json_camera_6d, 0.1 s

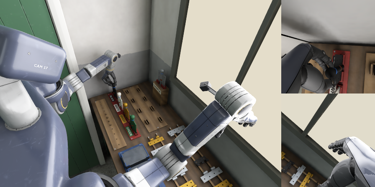R 314 120 607, 0 75 66, 83 -36 42, 96, tips 15 -12 123, 21 106 124, 4 106 125, -13 107 122, -28 104 102. L -198 -70 1233, 37 80 47, 83 -5 -56, 19, tips 14 -29 124, 24 -63 125, 6 -64 125, -10 -40 63, -21 -40 56. Base. Camera 1749, 0 -75 -66
{"right": {"position": [0.314, 0.120, 0.607], "rotation": [-0.554, -0.548, 0.627, 0.833, -0.364, 0.418], "gripper": 0.096, "thumb": [0.015, -0.012, 0.123], "index": [0.021, 0.106, 0.124], "middle": [0.004, 0.106, 0.125], "ring": [-0.013, 0.107, 0.122], "little": [-0.028, 0.104, 0.102]}, "left": {"position": [-0.198, -0.070, 1.233], "rotation": [0.421, -0.599, 0.682, 0.829, -0.052, -0.557], "gripper": 0.019, "thumb": [0.014, -0.029, 0.124], "index": [0.024, -0.063, 0.125], "middle": [0.006, -0.064, 0.125], "ring": [-0.010, -0.040, 0.063], "little": [-0.021, -0.040, 0.056]}, "base": [0.000, 0.000, 0.000]}

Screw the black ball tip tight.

{"right": {"position": [0.314, 0.120, 0.607], "rotation": [-0.554, -0.548, 0.627, 0.833, -0.364, 0.418], "gripper": 0.096, "thumb": [0.015, -0.012, 0.123], "index": [0.021, 0.106, 0.124], "middle": [0.004, 0.106, 0.125], "ring": [-0.013, 0.107, 0.122], "little": [-0.028, 0.104, 0.102]}, "left": {"position": [-0.199, -0.070, 1.234], "rotation": [0.634, -0.509, 0.582, 0.706, 0.076, -0.704], "gripper": 0.004, "thumb": [0.016, -0.044, 0.120], "index": [0.023, -0.056, 0.123], "middle": [0.006, -0.056, 0.122], "ring": [-0.010, -0.040, 0.060], "little": [-0.020, -0.040, 0.055]}, "base": [0.000, 0.000, 0.000]}
